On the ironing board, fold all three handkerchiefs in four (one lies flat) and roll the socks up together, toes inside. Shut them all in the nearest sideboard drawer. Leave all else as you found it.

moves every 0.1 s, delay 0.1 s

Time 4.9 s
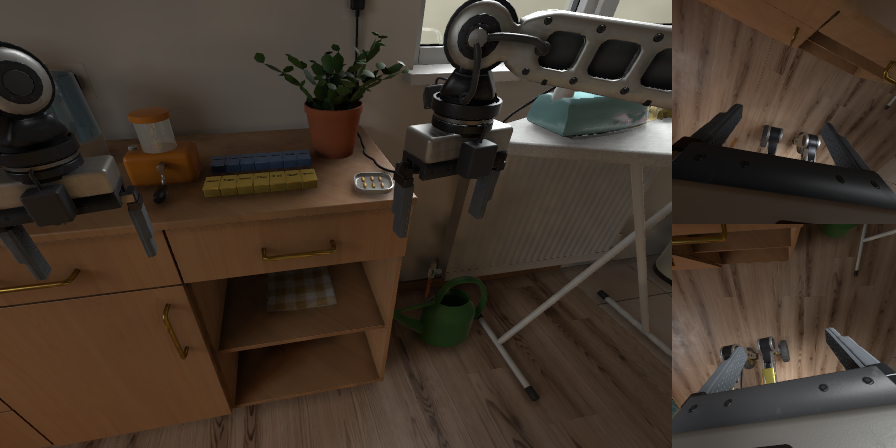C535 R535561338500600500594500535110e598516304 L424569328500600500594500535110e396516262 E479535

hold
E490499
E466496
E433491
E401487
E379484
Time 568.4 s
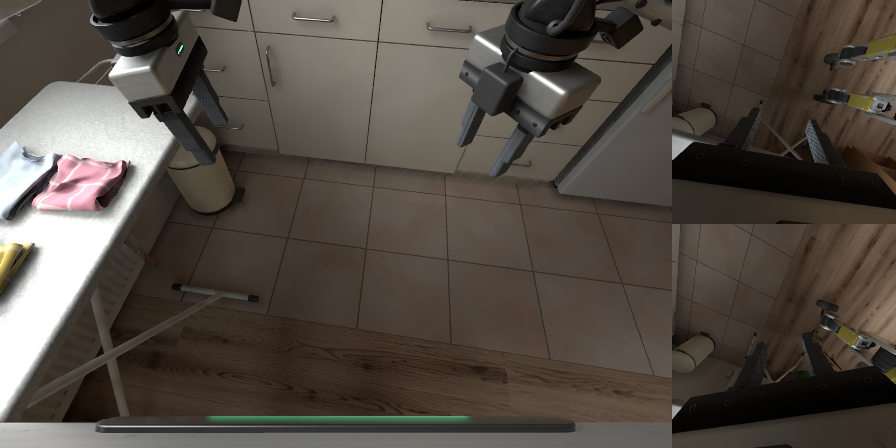C558 R546573322499600500549500413048e607533287 L461574330518598499497499400065e393533290 E500557

B559500500
B556500500
B554500500
B550500500
B547500500
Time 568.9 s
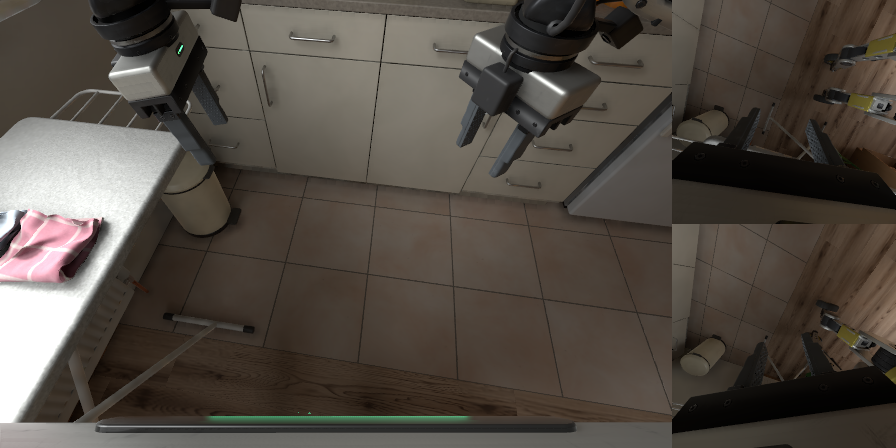C558 R546573322499600500549500413048e608533290 L461574330518598499497499400065e393533293 E500557

B543500500
B539500500
B534500500
B531500500
B527500500
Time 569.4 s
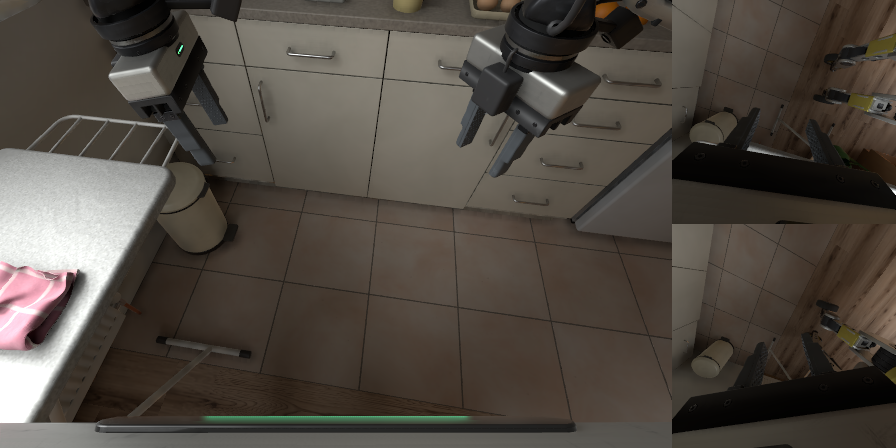C558 R546573322499600500549500413048e607533287 L461574330518598499497499400065e393533290 E500557

B522500500
B517500500
B513500500
B509500500
hold
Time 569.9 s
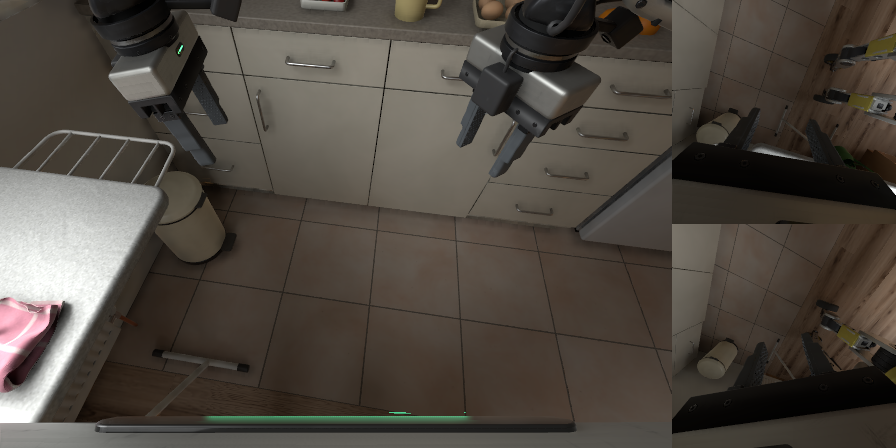C558 R546573322499600500549500413048e607533287 L461574330518598499497499400065e393533290 E500557

B502500502
B502500508
B503500515
B504500523
R499500500 B506500530
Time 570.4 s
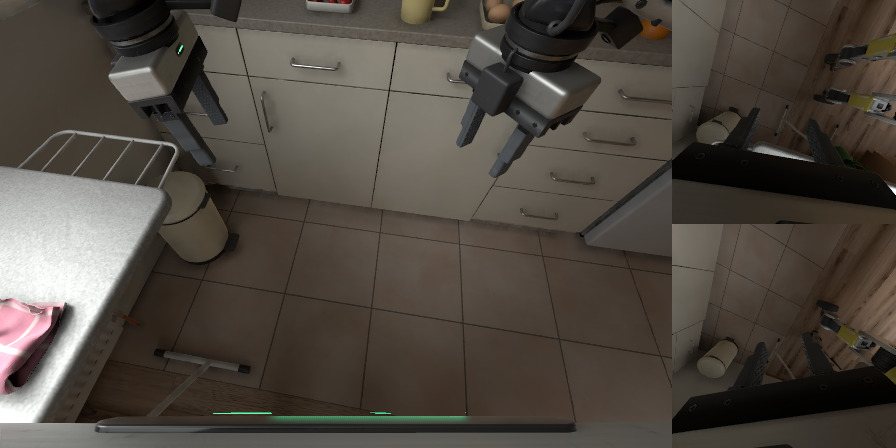C558 R546573322499600500549500413048e607533287 L461574330518598499498499400065e393533290 E500557

B508500537
B509501544
L499500500 B510501550
B510501556
B511500561
